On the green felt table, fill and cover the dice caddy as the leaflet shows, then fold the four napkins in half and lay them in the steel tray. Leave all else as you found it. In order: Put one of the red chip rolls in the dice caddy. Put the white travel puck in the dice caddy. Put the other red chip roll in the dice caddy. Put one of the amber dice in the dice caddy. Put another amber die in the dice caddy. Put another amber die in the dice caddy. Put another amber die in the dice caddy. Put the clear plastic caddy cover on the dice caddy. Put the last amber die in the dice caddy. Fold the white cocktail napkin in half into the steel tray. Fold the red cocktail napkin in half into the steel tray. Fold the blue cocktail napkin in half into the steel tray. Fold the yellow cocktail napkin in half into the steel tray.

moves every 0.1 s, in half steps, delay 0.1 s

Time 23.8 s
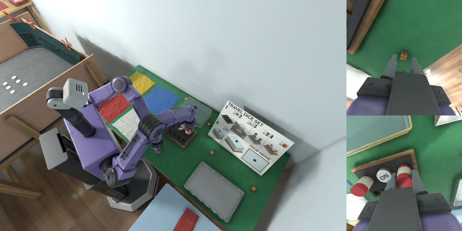C558 R515770390500600500569499428039e469665341 L464778359500600500487500401036e421679416

R500506500 L499518502
R498508499 L499518502
R500508500 L500518500
R498508499 L500516500e505514499
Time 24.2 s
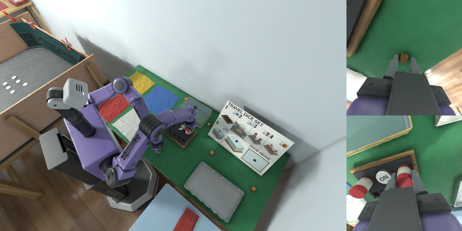C558 R515772390500600500569499428039e470666341 L464781360500600500486500401033e422680416

R500506500 L500512500e504512500
R500504500 L498508499e503508499
R500504500 L498504499e503504499
hold
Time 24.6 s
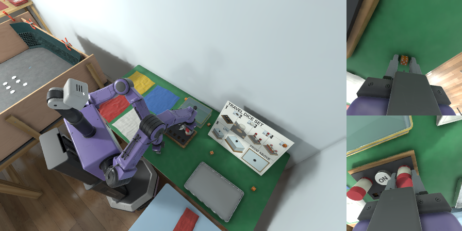C558 R515773390500600500569499428039e470667342 L464784360500600500486500401033e423682416

hold
hold
L499500502500500500495
hold
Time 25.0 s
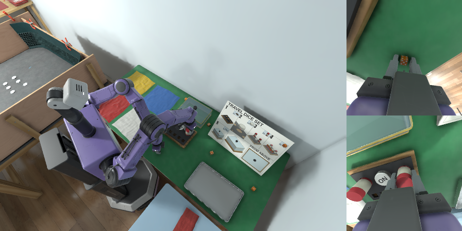C558 R516774390500600500569499428039e470667342 L464784360500600500486500401033e423682416

L500500500502500501495
hold
L498500499500500500495
hold
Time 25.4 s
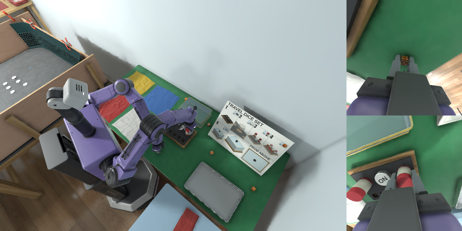C558 R515774390500600500569499428039e470667342 L464784360500600500486500401023e423682415

L500498500500500500495
hold
L500500500500500500495
L500500500500500500504
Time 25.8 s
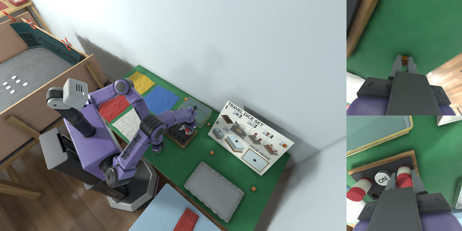C558 R515774390500600500569499428039e470667342 L464784360500600500486500401018e423682415

hold
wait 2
R500500500500500500517
hold
hold
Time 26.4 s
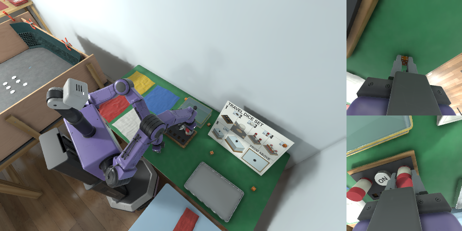C558 R515774390500600500569500428041e470667342 L464784360500600500486500401018e423682415

hold
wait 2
R498490499
R498476499
R501458498
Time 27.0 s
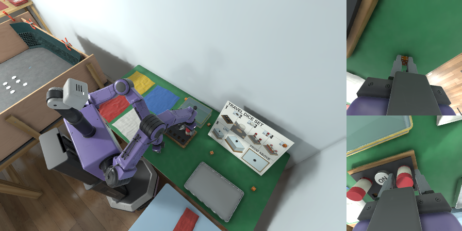C558 R515773390500600500569499428056e470667342 L464784360500600500486500401018e423682415

R505446496500500500497
R515446486500504500500
R528454472500506500496 L500498500
R545470454500510500500 L500488500
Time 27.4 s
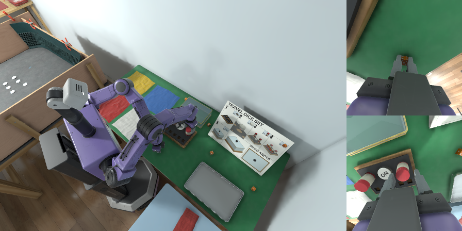C558 R517764389501600500569499427051e469663339 L464784360500600500486500401018e423682415

R556484442502514501500 L501476503
R564498435502518501500 L505462507500502500500
R568510433500522500495 L512454516500506500500
R567522435500526500500 L519456531500514500500
